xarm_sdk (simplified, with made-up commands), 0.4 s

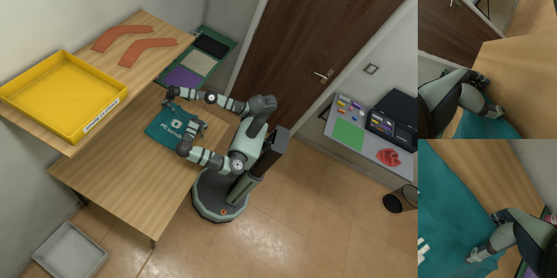R 629 -136 36, -43 5 -90, 89 -12 -43, 81, tips 12 -10 103, 18 89 104, 3 90 105, -11 89 102. L 350 -95 22, 8 -4 -100, 44 90 0, 60, tips 12 -3 105, 18 -75 105, 3 -76 105, -11 -76 102. Base. Camera 223 876 1429, 3 -55 -83, -91 -35 20
right.set_servo_cartesian([629.2, -135.6, 35.7, -154.4, 0.3, 82.6])
right.set_gripper_position(850)
right.move_thumb(12.3, -10.2, 103.3)
right.move_index(18.1, 88.7, 104.4)
right.move_middle(3.1, 89.8, 105.5)
right.move_ring(-11.0, 89.5, 102.3)
left.set_servo_cartesian([349.7, -94.5, 21.6, -180.0, 5.4, 154.1])
left.set_gripper_position(628)
left.move_thumb(12.1, -3.2, 104.5)
left.move_index(17.9, -75.1, 105.5)
left.move_middle(3.0, -75.6, 105.5)
left.move_ring(-10.6, -76.1, 102.5)
base.move(0.0, 0.0, 0.0)

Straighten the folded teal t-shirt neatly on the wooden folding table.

right.set_servo_cartesian([621.0, -134.2, 36.7, -154.3, 0.4, 82.6])
right.move_thumb(12.3, -10.4, 103.9)
right.move_index(18.1, 88.9, 104.4)
right.move_middle(3.2, 89.5, 105.4)
right.move_ring(-11.0, 89.6, 102.3)
left.set_servo_cartesian([356.9, -95.9, 20.7, -179.7, 5.3, 154.1])
left.move_thumb(12.2, -3.4, 104.5)
left.move_index(17.9, -75.3, 105.4)
left.move_middle(3.1, -75.2, 105.5)
left.move_ring(-10.5, -75.6, 102.4)
base.move(-0.1, 0.1, 0.0)
